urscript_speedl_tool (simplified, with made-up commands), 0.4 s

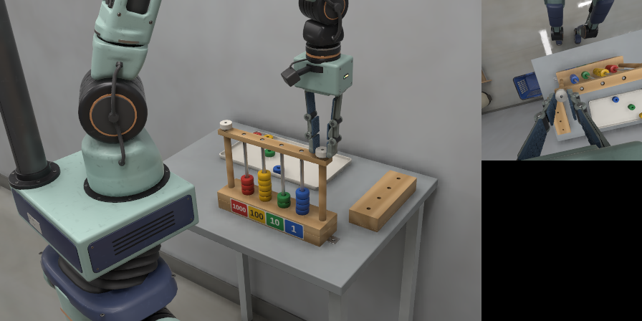R 126 555 1043, 0 100 1, -79 0 61, 27. Base. Camera 781, -3 49 87, 100 7 0

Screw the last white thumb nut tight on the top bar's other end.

speedl(in_tool([0.000, 0.002, 0.000, 0.00, 0.01, 0.03]), a=5)
rq_move(187)
set_base([0.000, 0.000, 0.000])
